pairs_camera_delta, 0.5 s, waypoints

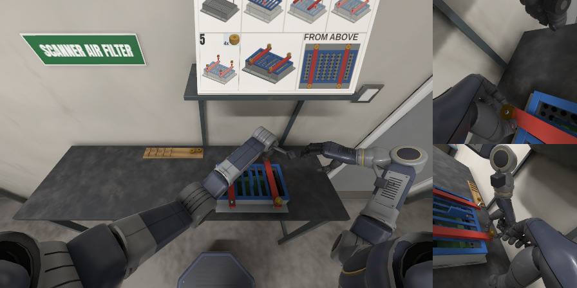R 376 75 603, -31 45 84, -76 -65 7, 65, tips 15 7 124, 21 86 126, 4 87 125, -12 87 122, -28 89 109. L 242 59 728, 0 66 75, -62 59 -52, 13, tips 17 -26 124, 16 -64 125, 7 -45 69, -10 -42 62, -22 -41 56. Base. Head 0 49. Camera 685, 0 -66 -75

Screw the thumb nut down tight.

R: position x=+0 y=+0 z=+0 grip=-1 thumb thumb_x=+0 thumb_y=+0 thumb_z=+0 index index_x=+0 index_y=+0 index_z=+0 middle middle_x=+0 middle_y=+0 middle_z=+0 ring ring_x=+0 ring_y=+0 ring_z=+0 little little_x=+0 little_y=+0 little_z=+0 | L: position x=+0 y=+0 z=+0 grip=-13 thumb thumb_x=-4 thumb_y=-12 thumb_z=-2 index index_x=+2 index_y=+12 index_z=-2 middle middle_x=+0 middle_y=+0 middle_z=-1 ring ring_x=+0 ring_y=+0 ring_z=+0 little little_x=+0 little_y=+0 little_z=+0 | base forward=+0 left=+0 turn_left=+0.0
